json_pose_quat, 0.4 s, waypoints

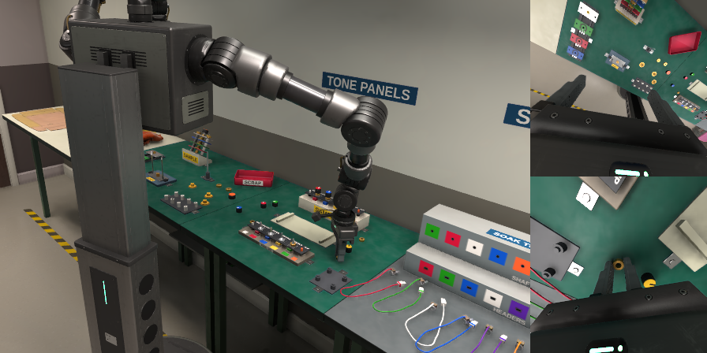R 292 -544 14, 0 0 -100, 84 55 0, 19. L 564 386 521, 0 0 -100, 0 -100 0, 110. Base. Camera -901 -885 778, 82 43 -38, 47 -88 3
{"right": {"position": [0.292, -0.544, 0.014], "rotation": [0.001, 0.475, 0.880, 0.001], "gripper": 0.019}, "left": {"position": [0.564, 0.386, 0.521], "rotation": [0.000, 1.000, 0.000, 0.000], "gripper": 0.110}, "base": [0.000, 0.000, 0.000]}

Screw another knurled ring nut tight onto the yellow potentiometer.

{"right": {"position": [0.292, -0.544, 0.020], "rotation": [0.001, 0.473, 0.881, 0.001], "gripper": 0.000}}
